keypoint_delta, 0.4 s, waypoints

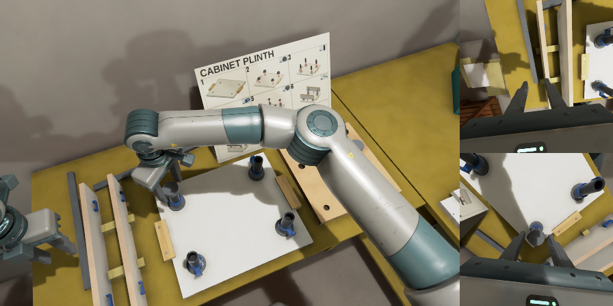R -172 697 333, 0 100 0, -46 0 -89, 60. L -394 649 150, 0 100 0, 93 0 38, 44. Base. Camera 817, -1 84 54, 100 1 0

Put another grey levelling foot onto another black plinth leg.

R544468514479501506516501492 L500500500 B500500500
